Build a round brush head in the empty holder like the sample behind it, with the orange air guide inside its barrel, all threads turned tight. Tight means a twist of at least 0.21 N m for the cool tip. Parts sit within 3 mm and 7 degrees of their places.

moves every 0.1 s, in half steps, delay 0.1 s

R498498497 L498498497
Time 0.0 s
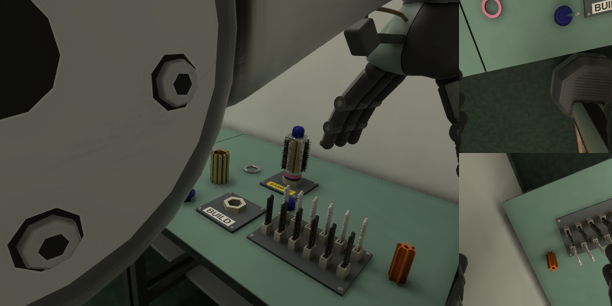C522 R549523326500600500451500587126t500425645i523574647m500574647r477574647e490495262 L452521419500600499549499413126t500576645i523426647m500426647r477426647e401393419

B501502501
B503508503
B506516506
B509524509
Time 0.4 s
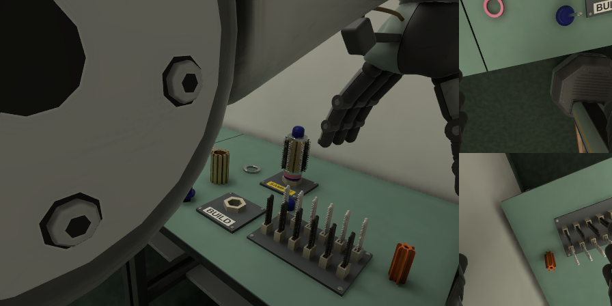C522 R548523329500600500450500587126t500425645i523574647m500574647r477574647e489495266 L451521422500600500550500413126t500576645i523426647m500426647r477426647e399393422

B512531512
B514538515
B517545517
B518550519
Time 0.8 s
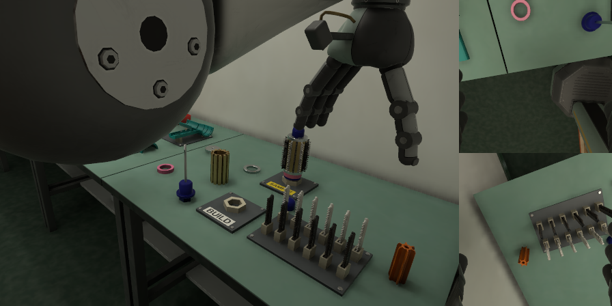C522 R543523352500600500446500584126t500425645i523574647m500574647r477574647e487495286 L442521441500600500553499416126t500576645i523426647m500426647r477426647e390393438

L497498499 B520554520
B521557522
R499498498 B522560523
B522561523
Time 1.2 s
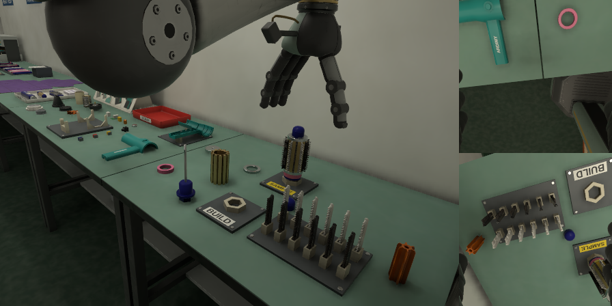C522 R533523386500600500441500581126t500425645i523574647m500574647r477574647e482495317 L426521468500600499559499419126t500576645i523426647m500426647r477426647e375393461

B522562524
B522563524
B522560523
B522558522
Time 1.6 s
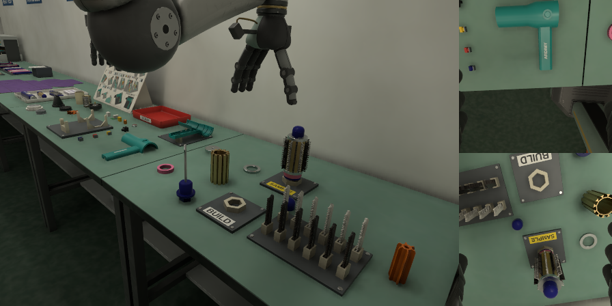C522 R519523422500600500435500576126t500425645i523574647m500574647r477574647e473495349 L407521496501600499564499424126t500576645i523426647m500426647r477426647e357393486

B520554521
B518551519
B516544517
B514538515
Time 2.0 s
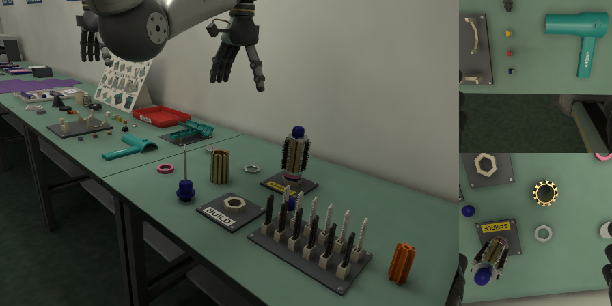C522 R506523451500600500431500572126t500425645i523574647m500574647r477574647e465495375 L390521519501600499569499427126t500576645i523426647m500426647r477426647e341393505

B512532513
B509524509
B506516506
B504509503
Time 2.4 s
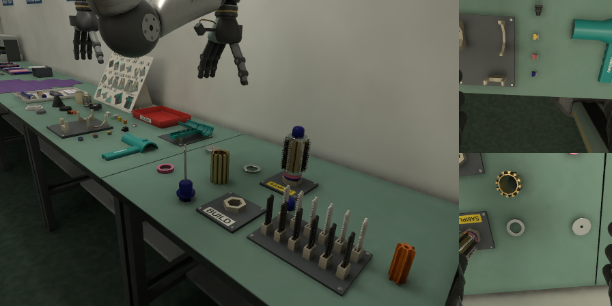C522 R499523466500600500429500570126t500425645i523574647m500574647r477574647e460495388 L380521530501600499571499430126t500576645i523426647m500426647r477426647e332393514

hold
hold
hold
hold
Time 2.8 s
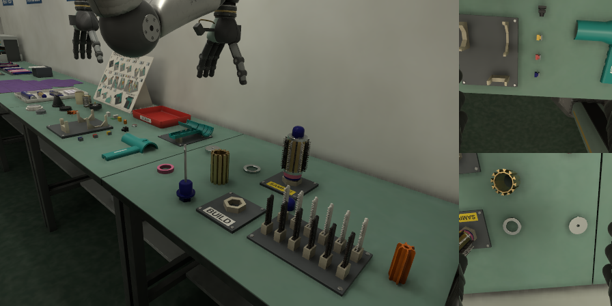C522 R499523466500600500429500570126t500425645i523574647m500574647r477574647e460495389 L381521529500600500571499430126t500576645i523426647m500426647r477426647e332393515

hold
R498498501 L498500501
R506498500501498496500
R522492504503496487500
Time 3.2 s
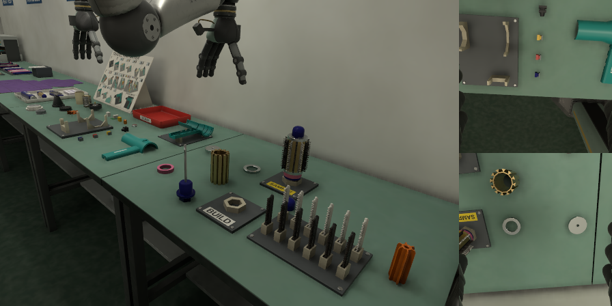C522 R499523467501600500428501570126t500425645i523574647m500574647r477574647e460495389 L380521530501600499571499430126t500576645i523426647m500426647r477426647e332393515

R542486515507492473500
R558478527512486461500e548492486 L501496496
R567472537514482454500e560488483
R565468546517474450500e572482476
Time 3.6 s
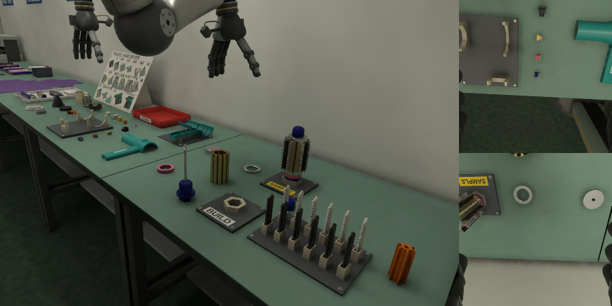C522 R511519473527596508424516564126t500425645i523574647m500574647r477574647e470493386 L381521530501600500571499430126t500576645i523426647m500426647r477426647e332393515

R555470547519466449500e581474469
R541480542518460453500
R527498530513454463500
R515522508506452476500e585460453
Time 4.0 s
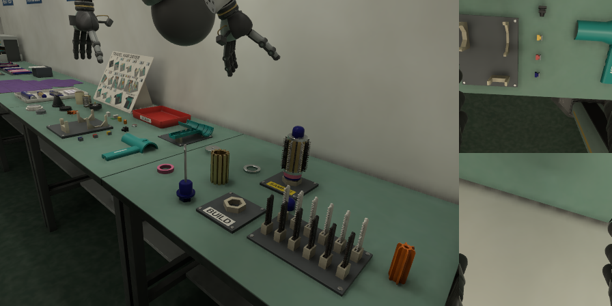C522 R521515483552580530418537544126t500425645i523574647m500574647r477574647e488487377 L381521530501600499571499430126t500576645i523426647m500426647r477426647e332393515

R503542482500454485500e582452452
R500560454490460494500e573450450
R501568435484466502500e559454452
R503566422479474508500e548458457
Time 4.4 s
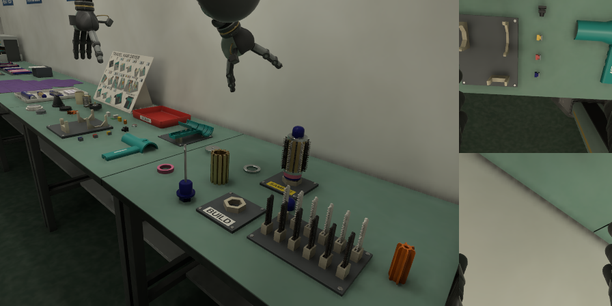C522 R522527476547579540412544516126t500425645i523574647m500574647r477574647e504477366 L381521530501600499571499430126t500576645i523426647m500426647r477426647e331393515

R504558420480482510500e536466467
R506544432484490509500e526474476
R505526453488496508500e515484487
R502510477e506492498
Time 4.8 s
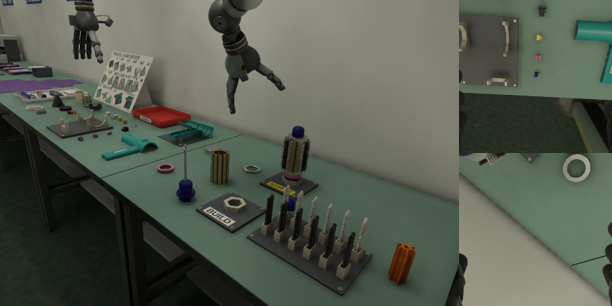C522 R523537462539586534408540503126t500425645i523574647m500574647r477574647e510471360 L381521530501600499571499430126t500576645i523426647m500426647r477426647e331393515

hold
hold
hold
hold
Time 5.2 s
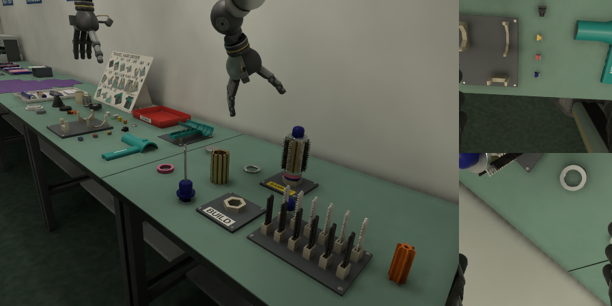C522 R523537461538586533408540502126t500425645i523574647m500574647r477574647e510471360 L381521530501600499571499430126t500576645i523426647m500426647r477426647e331393515

hold
hold
R501496496
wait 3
R499498496
R496494501502498501500
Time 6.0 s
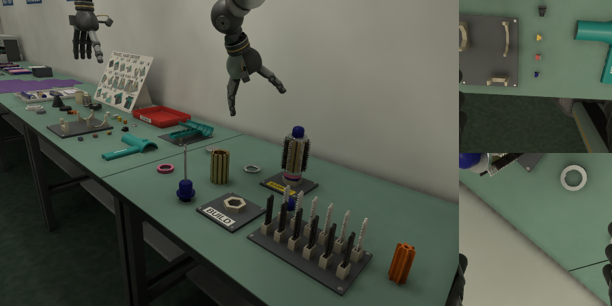C522 R523537461538586533408540502126t500425645i523574647m500574647r477574647e510471360 L381521530501600499571499430126t500576645i523426647m500426647r477426647e331393515

R491486507502496501500e510486507
R489476511505494503500e518474512
R486470516505492505500e522466512
R482466516504490507500e525460514
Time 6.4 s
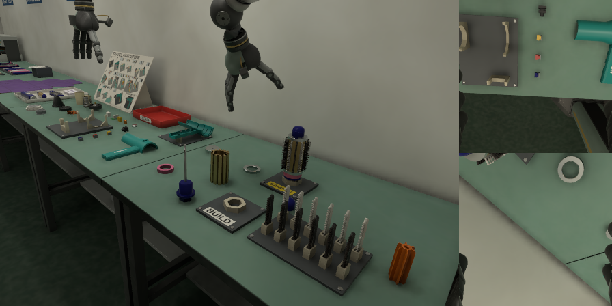C522 R521533464535586538407538500126t500425645i523574647m500574647r477574647e513466361 L381521530501600499571499430126t500576645i523426647m500426647r477426647e331393515

R479462514505488509500e527450515
R477460508503488512500e530444512
R477458498499488513500e531436514
R475460486496490514500e530430512
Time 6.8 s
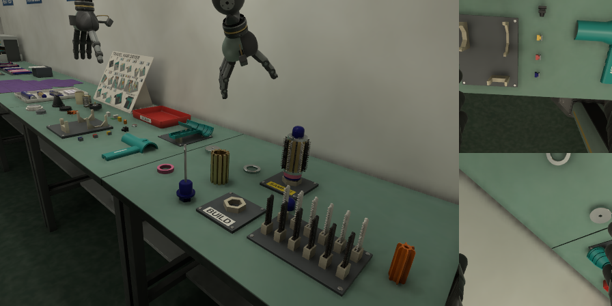C522 R516525466525587542405531492126t500425645i523574647m500574647r477574647e520454364 L381521530501600499571499430126t500576645i523426647m500426647r477426647e331393515

R480462474493492512500e529424508
R485466461489496513500e526422503
R488466451485498514500e521420502
R493468440482502516500e518418499
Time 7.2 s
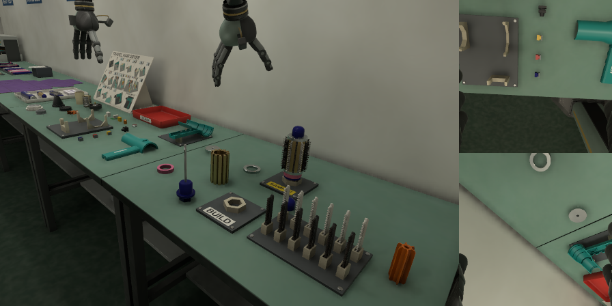C522 R512517457513593534403519486126t500425645i523574647m500574647r477574647e525437364 L381521530501600499571499430126t500576645i523426647m500426647r477426647e331393515

R498470432479506514500e515424494
R503470422477510513500e511426489
R503470422477512513500e508430485
R506472424479514512500e504436484
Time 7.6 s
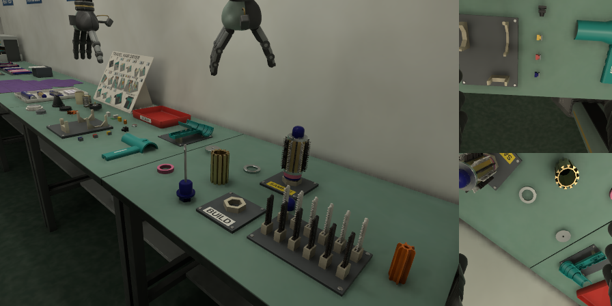C522 R512512443507598520401509491126t500425645i523574647m500574647r477574647e528421361 L381521530501600500571499430126t500576645i523426647m500426647r477426647e331393515

R506472426480516510500e501442487
R505474430479516508500e499448490
R502478439483514507500e497458490
R502480449485512506500e499468488
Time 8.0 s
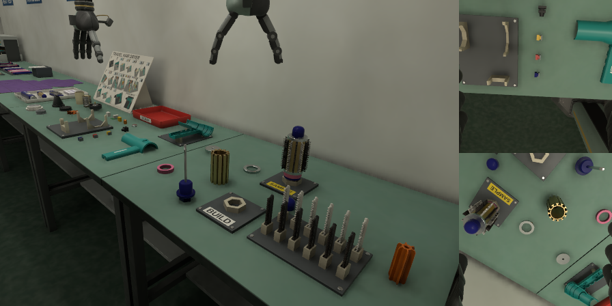C522 R513506428502600506400502502126t500425645i523574647m500574647r477574647e528410357 L381521530501600500571499430126t500576645i523426647m500426647r477426647e332393515

R501484460489510505500e498476492
R501490473492508502500e499482496
R500494485
R498496494
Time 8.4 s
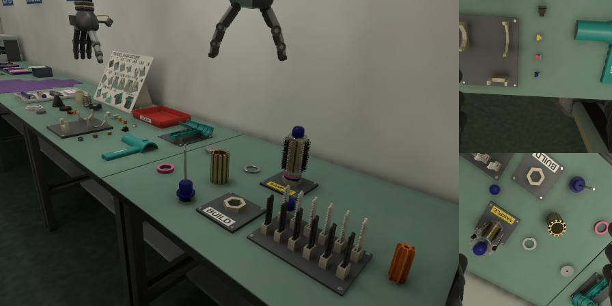C522 R513504422500600500400500508126t500425645i523574647m500574647r477574647e528406355 L381521530501600500571499430126t500576645i523426647m500426647r477426647e331393515

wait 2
Ri500501500r500501500
Ri500508497r500508497
Ri500514493r500514493
Ri500524485r500524485
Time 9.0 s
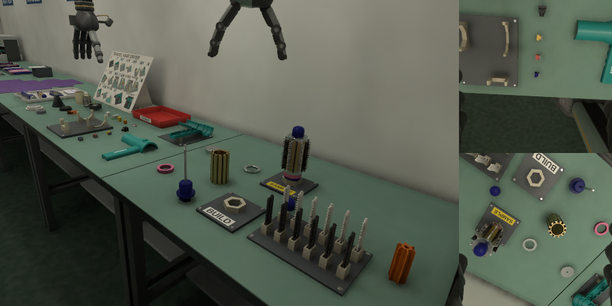C522 R513504422500600500400500507126t500425645i523580644m500574647r477580644e528406355 L381521530501600500571499430126t500576645i523426647m500426647r477426647e331393515

Ri500520487r500520487
Ri500515489r500515489
Ri500508494r500508494
hold
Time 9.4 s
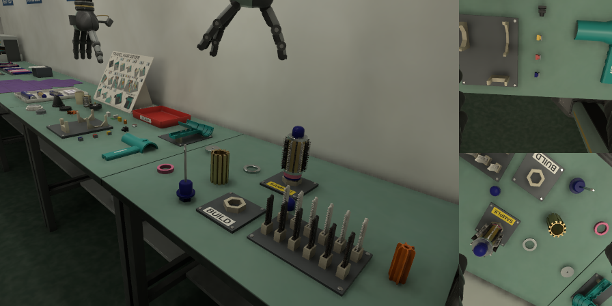C522 R513504422500600500400500507126t500424645i523599632m500574647r477599632e528406355 L381521530501600499571499430126t500576645i523426647m500426647r477426647e331393515

hold
R489502491506500500500t500503500m500497500
R476512482515498500500t500506500m500494500
R458540470520496498500t500509500m500491500
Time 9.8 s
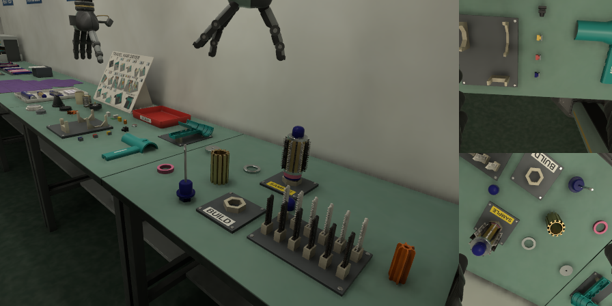C522 R511505421500600505400500507126t500427645i523602629m500571647r477602629e528408350 L381521530501600499571499430126t500576645i523426647m500426647r477426647e331393515

R444570462524496497500t500511500m500490500
R432590459527496499500t500510500m500489500
R425602457529496500500t500509500m500489500e492570426
R421608454532494502500t500507499m500489499e479574419
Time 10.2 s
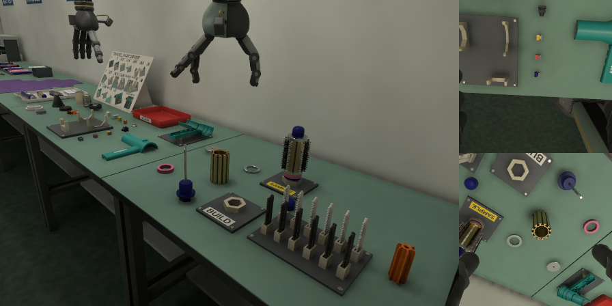C522 R497524413501597524400500504102t500438646i523602629m500558647r477602629e527421336 L381521529501600499571499430126t500576645i523426647m500426647r477426647e331393515

R423604455531494500500t500506499m500489499e474574414
R429598455531496500500t500506500m500489500e468568424
R436590456527496501500t500507500m500489500e467564441
R453568467522496498500t500508500m500489500e472556458
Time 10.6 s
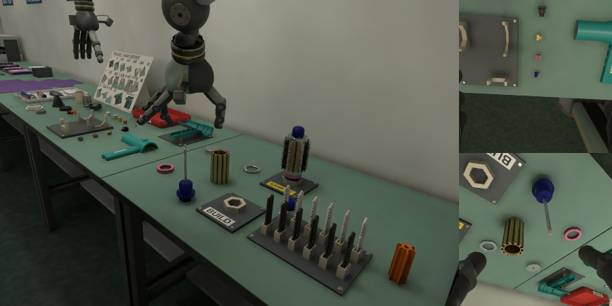C522 R480547404499590544400499500080t500446645i523602629m500544646r477602629e521436322 L381521529501600500571499430126t500576645i523426647m500426647r477426647e332393515

R469548478516498498500t500509500m500495500e478544473
R485524490t500509500m500495500
R495508497504500501500t500509499
Rt500509499
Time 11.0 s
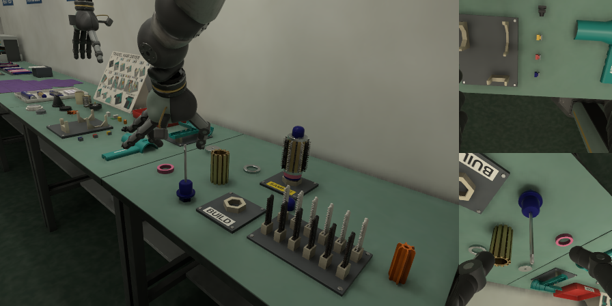C522 R477551402500587549400500500067t500454645i523602629m500538646r477602629e518442318 L381521530501600500571499430126t500576645i523426647m500426647r477426647e332393515

Rt500501500m500494500
Rt500512499i500498502m500477495r500498502
Rt500502500i500500499m500500501r500500499
Rt500503500m500505501
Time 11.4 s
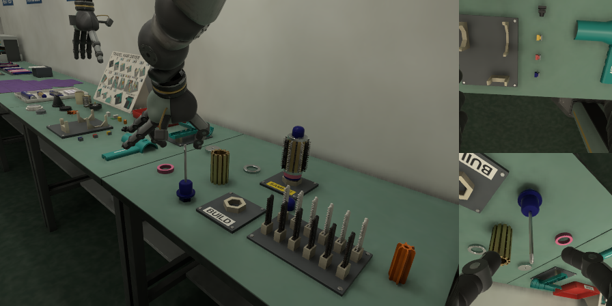C522 R477551402499587549400500499046t500462645i523601630m500525645r477601630e518442318 L381521530501600500571499430126t500576645i523426647m500426647r477426647e332393515

R498500499m500512502
hold
Ri500502498r500502498
hold
Ri500502498r500502498
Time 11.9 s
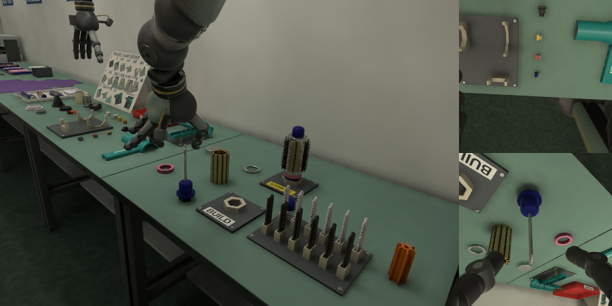C522 R477551402499587549400500499058t500461645i523598634m500537647r477598633e518442318 L381521530501600500571499430126t500576645i523426647m500426647r477426647e332393515

R499502496i500505496 L499502498
R499512498r500502498e500514500 L499512498e504514501
R499528498e500530500 L499526498e502530499
R499542498e501542502 L497540497e502542499
R499550498i500502498e501548504 L499548498e505546503
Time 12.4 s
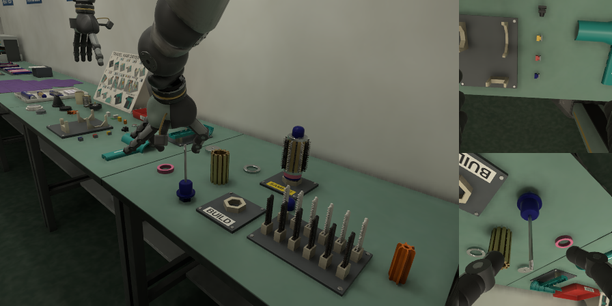C522 R477556402499587549400500499058t500461645i523601631m500537647r477596635e518447318 L381525530500600500571499430126t500576645i523426647m500426647r477426647e332399515

R498552499e500550506 L499552498e507550504
R498546499e501544504 L499546498e505544503
R499538498i500502498e501540502 L499538498e502540501
R499540498i500503497e500540500 L498538499e502540501
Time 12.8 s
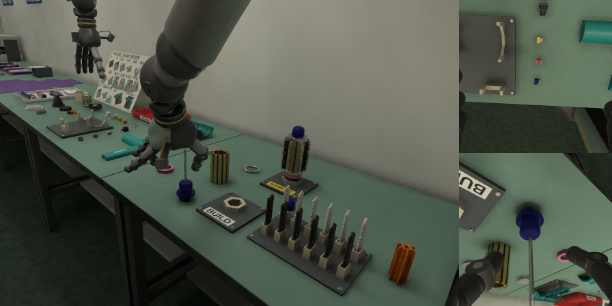C522 R477567402499587549400500499058t500461645i523600631m500537647r477595635e518457319 L381536530500600499571499430126t500576645i523426647m500426647r477426647e333409515

R499536498e500538500 L499536496e502538499
R499536498e502538501 L499536498e502538499
R499542498e500542500 L499540498e502544501
R498538499e500538500 L499536498e502538501
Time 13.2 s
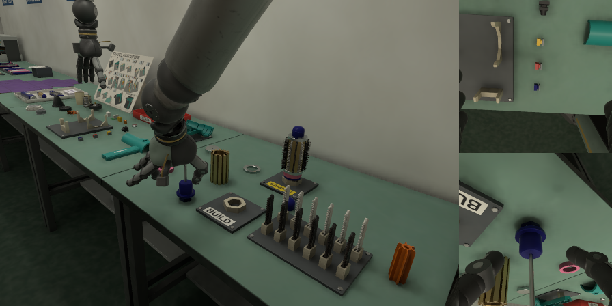C522 R477575402499587549400500499058t500461645i523601631m500537647r477595635e518466319 L381545529500600499571499430126t500576645i523426647m500426647r477426647e332417515

R498526499e501532498 L499526498e499532498
R499510498e501518496 L498510499e497520497
hold
hold
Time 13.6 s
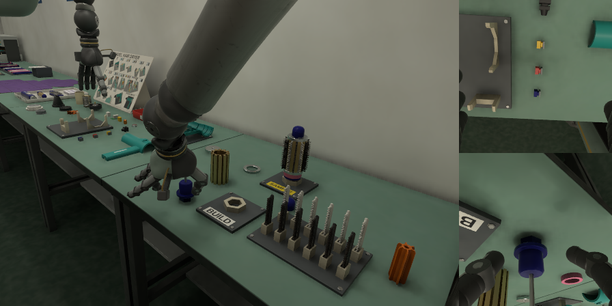C522 R477580402499587549400500499058t500461645i523601631m500537647r477595635e518470318 L381549530501600500571499430126t500576645i523426647m500426647r477426647e331422515

hold
hold
R502504516t500501500i500502498m500499500r500507494e501512510
R507506531500498500500t500505500m500495500e503516520 L499500498
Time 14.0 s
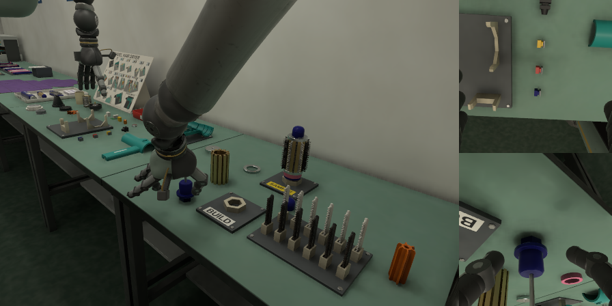C522 R477580404500587550400500500058t500461645i523601631m500537647r477596635e518471319 L381549530501600500571499430126t500576645i523426647m500426647r477426647e332422515

R509508539e506518529
R508508542t500505500m500495500
R504510536t500505500m500495500
R502510529t500505500m500495500
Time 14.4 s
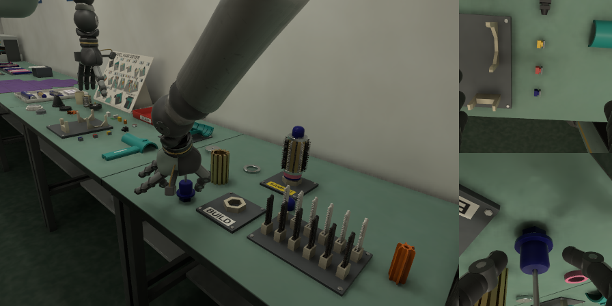C522 R479582411499587549400500499049t500465645i523600632m500532647r477600632e519475325 L381550530501600500571499430126t500576645i523426647m500426647r477426647e332422515

R501510527t500505500m500495500
R498510523t500505500m500495500
R498506515t500505500m500495500
R499502504t500505500m500495500
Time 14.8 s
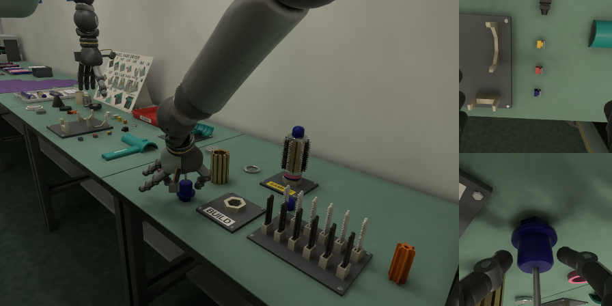C522 R479584417499587549400500499039t500470645i523600632m500527647r477600631e520477330 L381550530501600500571499430126t500576645i523426647m500426647r477426647e332422515

Rt500505500m500495500
Rt500505500m500495500
Rt500505500m500495500
Rt500503499i500502498m500493498
R499494498502502499500t500507497i500499501m500487495r500499501
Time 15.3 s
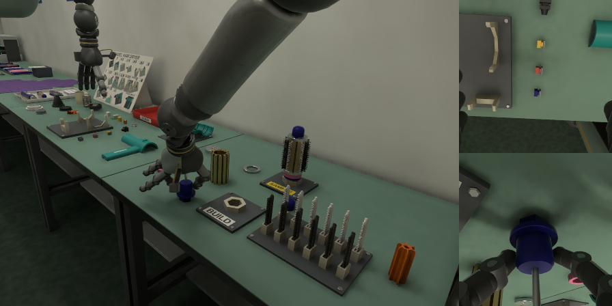C522 R479584417499587549400500499030t500475645i523600632m500523647r477600631e520477330 L381550530501600500571499430126t500576645i523426647m500426647r477426647e332422515

R503472495502510499500t500511496i500496503m500481492r500495504
R513450488500522500500i500494505m500483493r500493506
R548450470500538500500t500512496i500493505m500483494r500492506
R583464450500550500500i500493505r500494505
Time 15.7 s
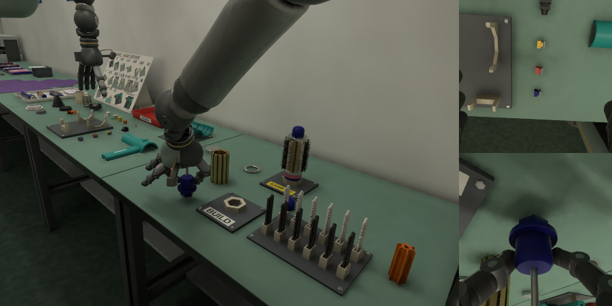C522 R482577416505587550401500510028t500475645i523596635m500520646r477595635e519473324 L381550530501600499571499430126t500576645i523426647m500426647r477426647e332422515

R602482440500552500500r500494504e488458443
R600496441499548498500i500494504
R577506456499540498500
R548512470500530500500
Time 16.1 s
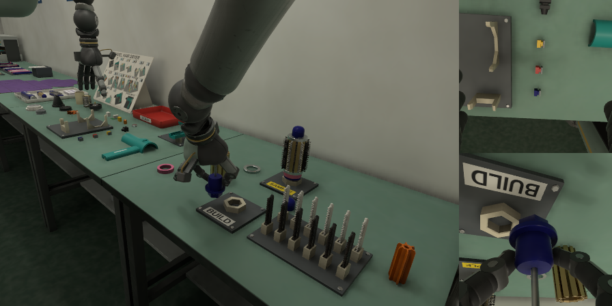C522 R503574404523587544411500546027t500475644i523589640m500520646r477586642e517466313 L381550529501600500571499430126t500576645i523426647m500426647r477426647e332422515

R521510486500516500500
hold
hold
hold
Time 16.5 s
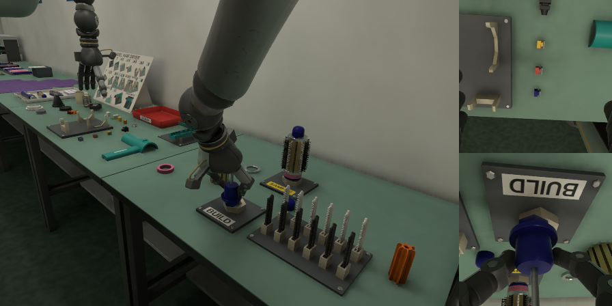C522 R507576401527587542416500555027t500475644i523586642m500520646r477584643e516467313 L381550530500600500571499430126t500576645i523426647m500426647r477426647e332422515

hold
R503506512496506501500
R506512523493510504500
R505508519495508504500
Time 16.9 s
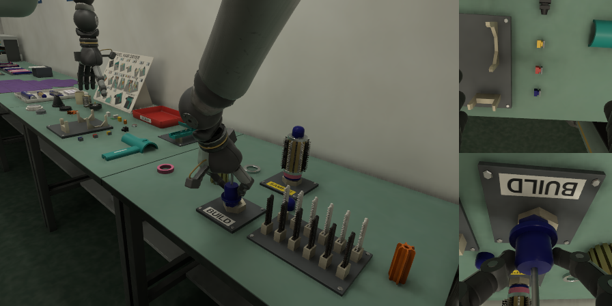C522 R508578404527588538419500558027t500475644i523586642m500520646r477584643e518468317 L381550529500600500571499430126t500576645i523426647m500426647r477426647e332422515

R502502506
hold
hold
hold
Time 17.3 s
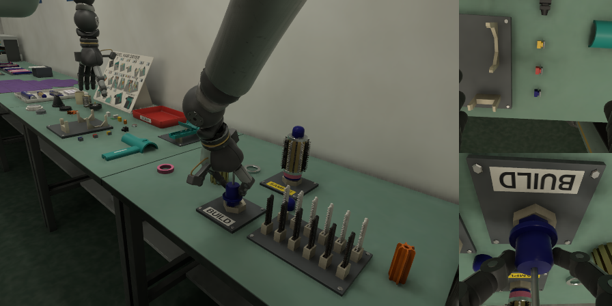C522 R508578405527589537419500559027t500475644i523586642m500520646r477584643e518469319 L381550529501600500571499430126t500576645i523426647m500426647r477426647e332422515

R498500499
R498504499502500499500
R499508498
R499510496
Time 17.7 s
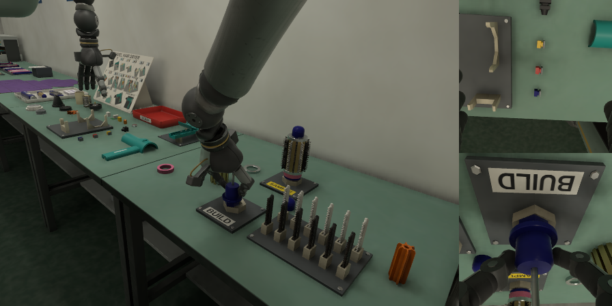C522 R508579405528588538419500559027t500476644i523586642m500520646r477584643e518469319 L381550530501600500571499430126t500576645i523426647m500426647r477426647e332422515

R499510496
R499498496
hold
hold
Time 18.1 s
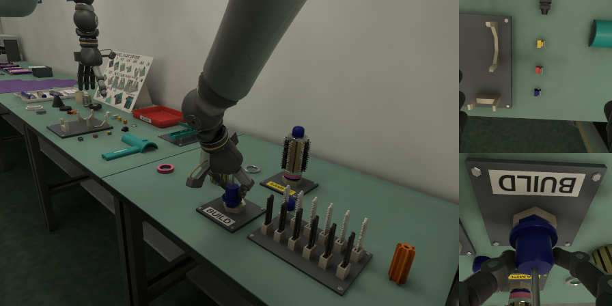C522 R509579405528588538419500559027t500476644i523586642m500521646r477584643e518469319 L381550530501600500571499430126t500576645i523426647m500426647r477426647e332422515

hold
hold
hold
R504496507500502500500
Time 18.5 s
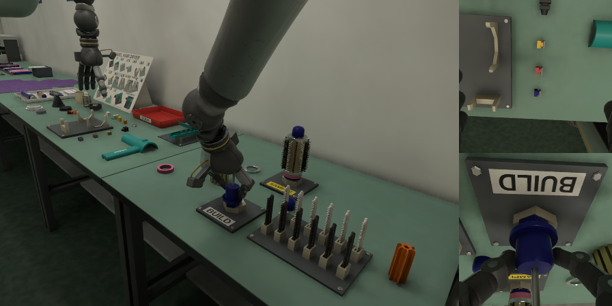C522 R508579405527588538419500559027t500476644i523586642m500521646r477584643e518469318 L381550529501600500571499430126t500576645i523426647m500426647r477426647e332422515

R509492516502504499500
R508492512
hold
hold
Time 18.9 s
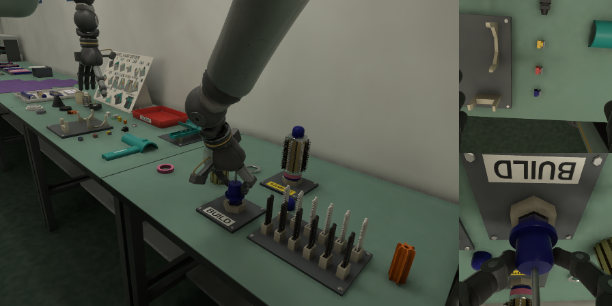C522 R510578407528588538420500560027t500476644i523586642m500521646r477584643e519469320 L381550530500600499571499430126t500576645i523426647m500426647r477426647e332422515

R498498499
hold
hold
R500500500
hold
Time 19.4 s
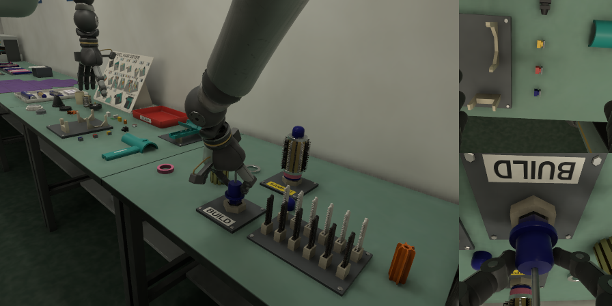C522 R510578407528588538420500560027t500476644i523586642m500521646r477584643e519470320 L381550530501600500571499430126t500576645i523426647m500426647r477426647e332422515

R498498501
hold
hold
hold
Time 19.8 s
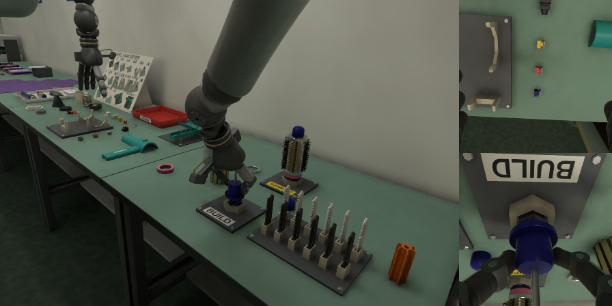C522 R510578407528588538420500560027t500476644i523586642m500521646r477584643e519470320 L381550530501600500571499430126t500576645i523426647m500426647r477426647e332422515

R499500498
R501504498499500498500
R501506496
R499508496
R499510498
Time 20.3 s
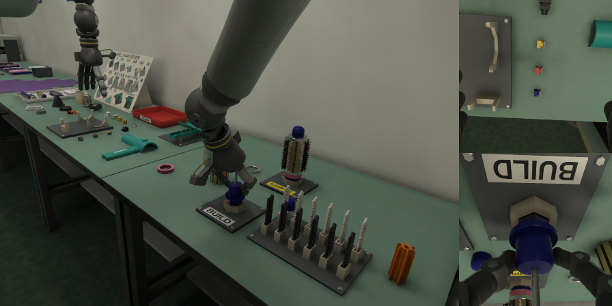C522 R510579407529588538420500560027t500476644i523586642m500521646r477584643e519470321 L381550530501600500571499430126t500576645i523426647m500426647r477426647e332422515

R499510498
R499510498
R499510498
R499510498
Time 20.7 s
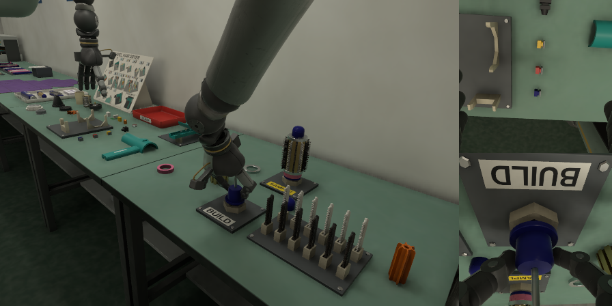C522 R510582407529588538420500560027t500476644i523586642m500521646r477584643e519472322 L381550530501600500571499430126t500576645i523426647m500426647r477426647e332422515

R499510498
R499508498
R499498498
hold
